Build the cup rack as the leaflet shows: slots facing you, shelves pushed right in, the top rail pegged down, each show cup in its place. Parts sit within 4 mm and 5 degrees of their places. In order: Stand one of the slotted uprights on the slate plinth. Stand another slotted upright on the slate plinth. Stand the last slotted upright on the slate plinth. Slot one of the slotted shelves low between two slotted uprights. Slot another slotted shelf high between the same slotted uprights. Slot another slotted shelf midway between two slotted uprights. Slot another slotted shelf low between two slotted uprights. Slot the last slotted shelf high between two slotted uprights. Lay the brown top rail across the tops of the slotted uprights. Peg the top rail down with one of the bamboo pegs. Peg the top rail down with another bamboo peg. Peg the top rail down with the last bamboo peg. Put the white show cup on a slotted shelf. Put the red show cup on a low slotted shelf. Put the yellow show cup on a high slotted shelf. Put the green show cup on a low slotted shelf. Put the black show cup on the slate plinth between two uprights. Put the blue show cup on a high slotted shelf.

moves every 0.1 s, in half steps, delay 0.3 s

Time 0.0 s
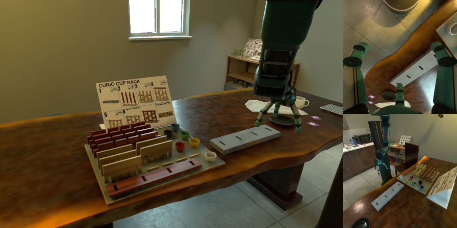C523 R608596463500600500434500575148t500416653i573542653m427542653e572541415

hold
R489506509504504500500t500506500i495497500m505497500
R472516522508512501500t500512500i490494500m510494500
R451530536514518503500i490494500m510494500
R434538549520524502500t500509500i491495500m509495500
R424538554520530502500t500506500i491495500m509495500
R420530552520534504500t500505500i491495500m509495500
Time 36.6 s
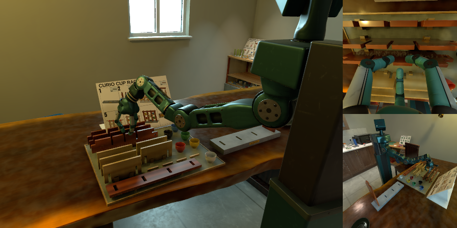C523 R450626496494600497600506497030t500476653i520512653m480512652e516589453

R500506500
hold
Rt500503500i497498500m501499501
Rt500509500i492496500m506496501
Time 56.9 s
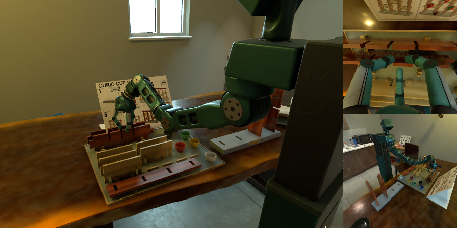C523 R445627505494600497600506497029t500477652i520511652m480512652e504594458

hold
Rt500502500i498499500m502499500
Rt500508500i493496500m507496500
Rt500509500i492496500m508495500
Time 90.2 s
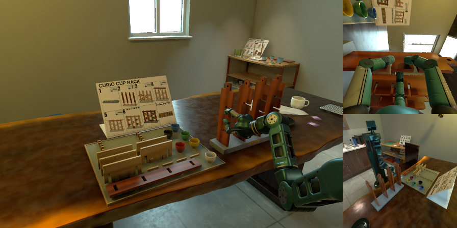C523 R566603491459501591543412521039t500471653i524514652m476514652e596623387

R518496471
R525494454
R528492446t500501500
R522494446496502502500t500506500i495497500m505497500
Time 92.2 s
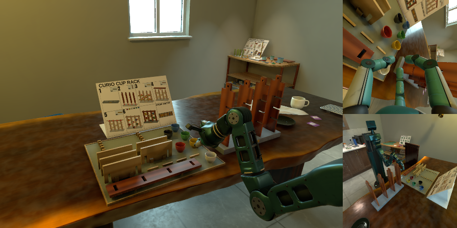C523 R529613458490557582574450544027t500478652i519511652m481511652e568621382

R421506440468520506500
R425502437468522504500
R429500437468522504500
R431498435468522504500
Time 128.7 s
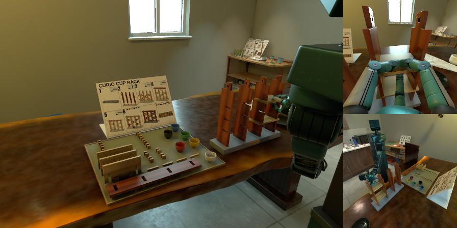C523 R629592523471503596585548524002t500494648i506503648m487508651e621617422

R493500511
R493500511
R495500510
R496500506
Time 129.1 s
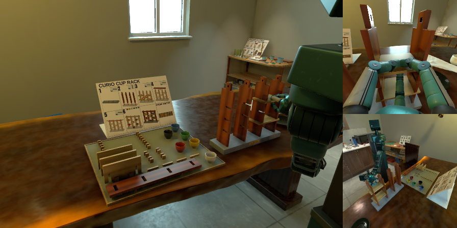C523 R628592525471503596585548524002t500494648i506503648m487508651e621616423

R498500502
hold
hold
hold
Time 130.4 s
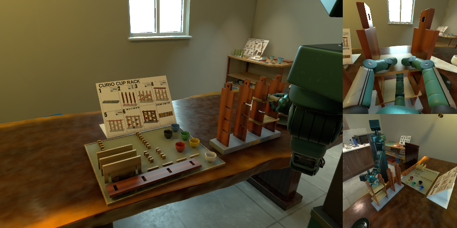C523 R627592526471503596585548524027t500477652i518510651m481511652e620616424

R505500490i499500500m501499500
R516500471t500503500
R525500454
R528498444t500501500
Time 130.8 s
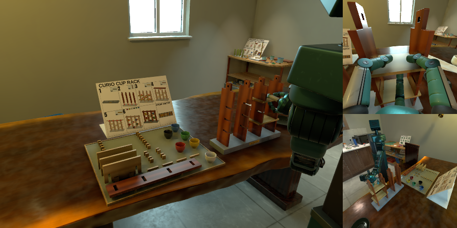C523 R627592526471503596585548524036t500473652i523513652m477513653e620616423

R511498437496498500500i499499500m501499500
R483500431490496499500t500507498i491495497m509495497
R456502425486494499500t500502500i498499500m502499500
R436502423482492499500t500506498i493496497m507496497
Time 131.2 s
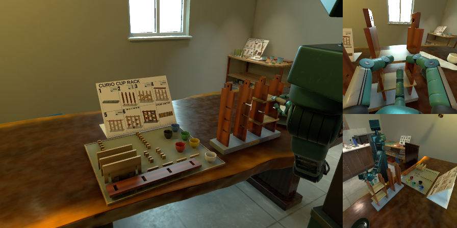C523 R632592514471504596584548523034t500475652i522513652m478513652e621620417

R426502423480492498500t500512495i486492493m514492493
R420502426480492498500t500499501i502501501m498501501
R415504434480490498500
R408508445480486496500
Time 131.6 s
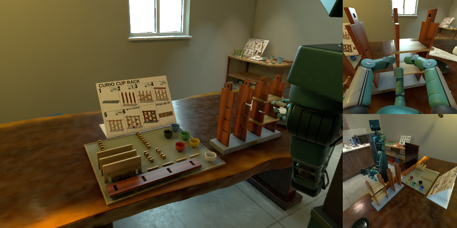C523 R619593498467517593584550521016t500482650i514508649m486508650e615628407

R404510453479486494500
R402510455479486494500
R403510457477486494500
R401512461477486494500
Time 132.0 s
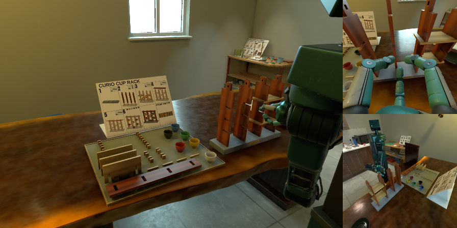C523 R600595485461532587584550519027t500478653i519511652m481511652e607632403

R399512467477484494500
R397514470477484492500
R398516474479484490500
R396516476477484490500
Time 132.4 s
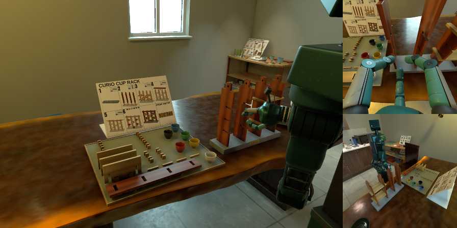C523 R578598476455548576585549519027t500478653i519511652m481511652e601633404

R396516480477484490500
R396516482477484488500
R394516484477486488500
R394516484477488488500
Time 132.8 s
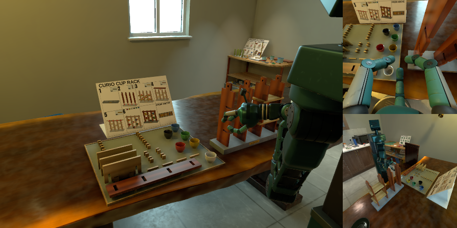C523 R556602471452563561587545521027t500478653i519511652m481511652e592632410

R394514484477490488500
R392514484479492488500
R392512484479494488500
R392512482479496486500
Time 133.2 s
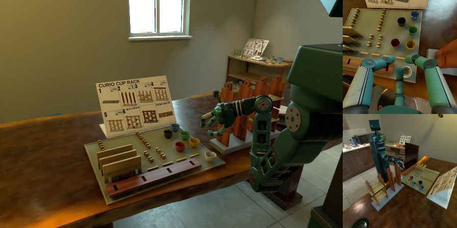C523 R533606467454577545589541521027t500478653i519511652m481511652e579628418

R394512478479498486500
R396512474479500486500
R396510472479502484500
R395508470481504483500
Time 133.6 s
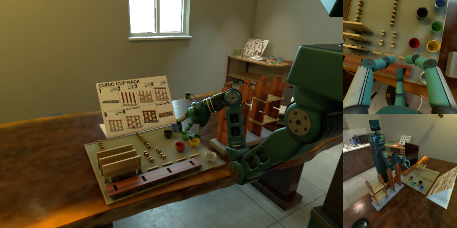C523 R510609462462588530592534518027t500478653i519511652m481511652e562623421

R395508468483506483500
R397510464483508481500
R397508462483508481500
R399506459485508481500
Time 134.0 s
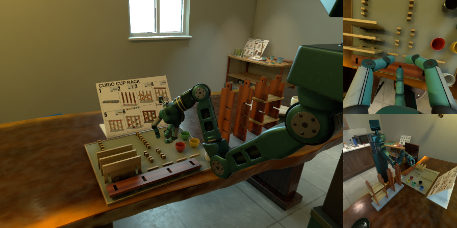C523 R488611455475595517597523511027t500478653i519511652m481511652e544615420

R403504457487508481500
R406502457489508483500
R421502462491508487500
R442502470493506490500
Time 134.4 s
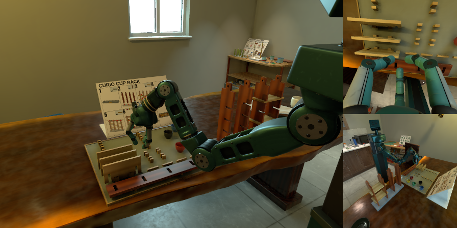C523 R466613446491599505600509503027t500478653i519511652m481511652e528603416

R465500485498504494500
R486500495
hold
hold
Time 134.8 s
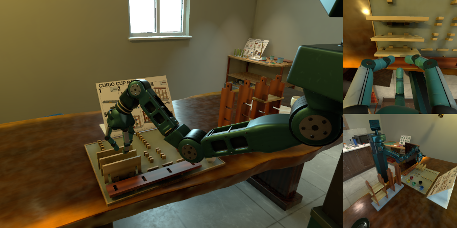C523 R453613439500600500600500498027t500478653i519511652m481511652e518593413

hold
hold
hold
hold
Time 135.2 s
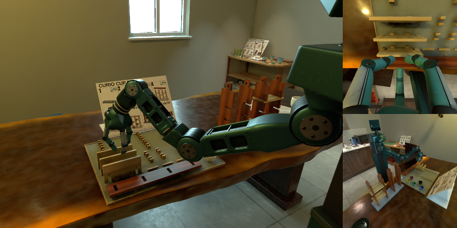C523 R453613439500600500600500498027t500478653i519511652m481511652e518593412

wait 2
R500518502498500500500
R500538502
R502552500
R500552500
R500544500
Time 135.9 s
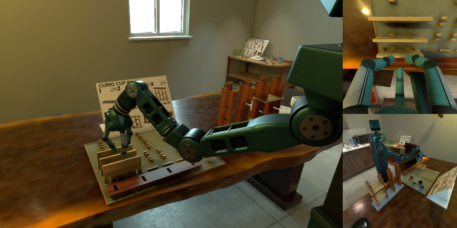C523 R453617439500600500600500498027t500478653i519511652m481511652e519595412

R500534500
R500530500
R500526500
R500516500
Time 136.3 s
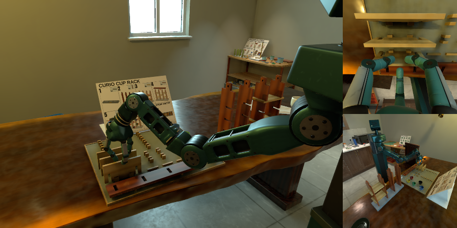C523 R453627439500600499600500498027t500478653i519511652m481511652e522600411

hold
hold
Rt500503500i498499500m502499500
Rt500509500i493496500m507496500
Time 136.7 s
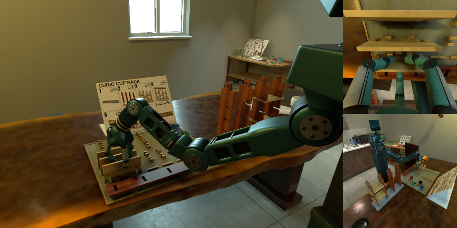C523 R453630439500600500600500498027t500478653i519511652m481511652e523602410

Rt500507500i494497500m506497500
Rt500508496i489494495m511494495
Rt500502500i499499500m501499500
Ri497498501
Rt500504498i494497497m507496496
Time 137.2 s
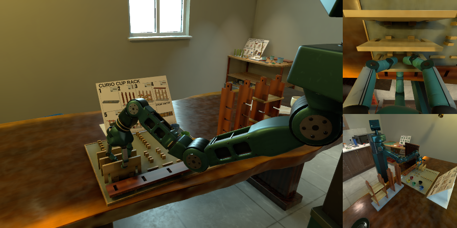C523 R453630439500600500600500498013t500486652i513507652m487508652e523602410

Rt500516490i479488486m523487485
Rt500525482i469482472m534481472
Rt500524483i471483473m535480470
R500496500t500520486i473485475
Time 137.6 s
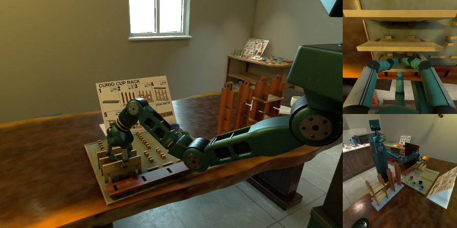C523 R453630439500600500600500498006t500490650i508505650m487508652e523602410

R500482500
R500462500
R500444500
R502432502
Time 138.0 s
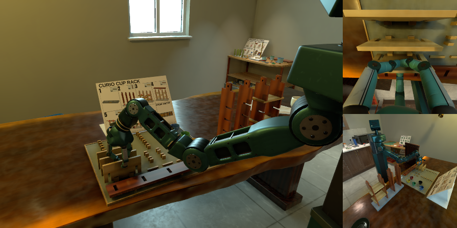C523 R453629439500600499600500498002t500494648i506503648m487508651e522601410

R509416509500500502500
R520406521500498506500
R537414539503494514500
R554426556507490519500
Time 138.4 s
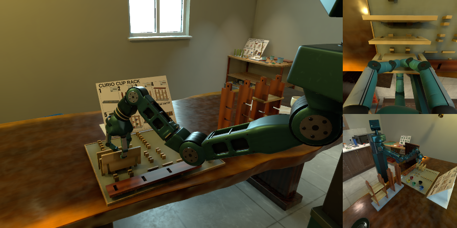C523 R454615440499600500600501498002t500494648i506503648m487508651e519595413

R563436563510488523500
R565438565510490523500
R565436561512490523500
R565436559516490523500
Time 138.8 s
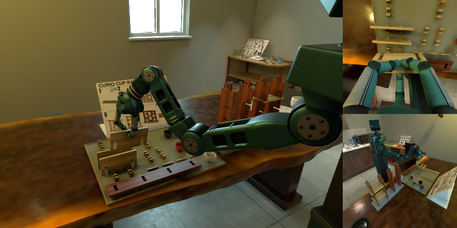C523 R463598450485599504599515504002t500494647i506503648m487508651e524593422

R568438557518492523500
R570438557520492523500
R574440551520492521500
R578440546521492518500
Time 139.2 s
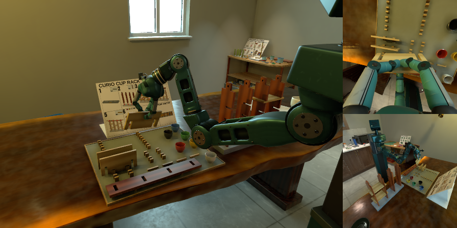C523 R477584463467593514594531514002t500494647i506503648m487508651e535593433

R582442544523494518500
R583444542525494518500
R585448538525494516500
R589450535525496514500
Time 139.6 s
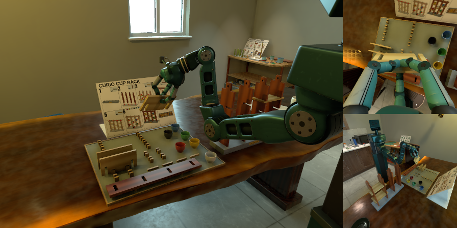C523 R494571474453584527588541525002t500494647i506503648m487508651e548592443

R592454529525496514500
R596458523525496512500
R600460519525498510500
R602462516525500510500
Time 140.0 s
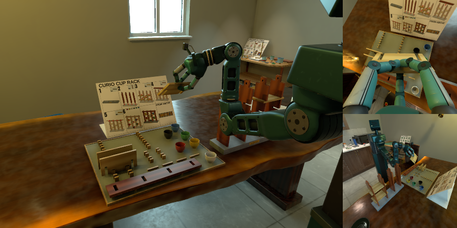C523 R512560482442571540581545537002t500494647i506503648m487508651e564591451

R603468512525500510500
R605476506523500508500
R604480502521502508500
R606482502521502508500
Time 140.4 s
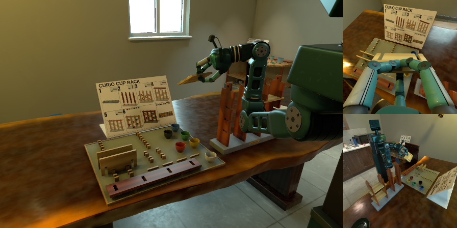C523 R534551486437557552577544546002t500494647i506503648m487508651e584591453

R608486500521504508500
R608492496519506509500
R608498494517508511500
R606502494515508511500
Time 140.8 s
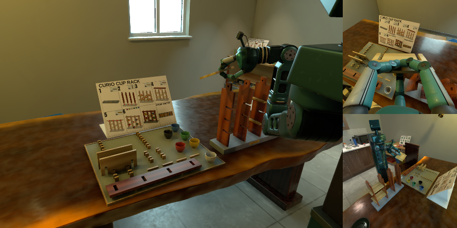C523 R557547486435544562576541551002t500494647i506503648m487508651e605594449

R606510494515510511500
R606516494515512513500
R604524494513514513500
R602532496513516513500
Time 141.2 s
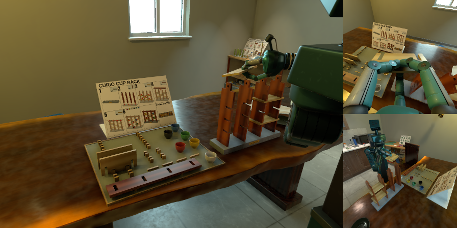C523 R581547485436531570576540551002t500494647i506503648m487508651e622600438

R596546501513516513500
R587560504511516513500
R579572504509518513500
R571580505509518511500
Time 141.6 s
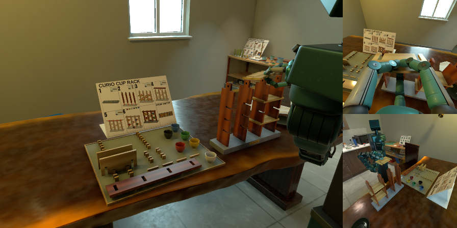C523 R603554484442517579577543547002t500494647i506503648m487508651e629610424

R550590504507514508500
R530598504504510506500
R510606505500508502500
R496608504500506500500
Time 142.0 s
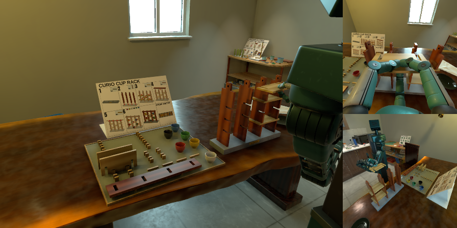C523 R618571485450506587578547541002t500494647i506503648m487508651e625621411

R488606503500504500500
R488600505498504500500
R489578511
R487556515
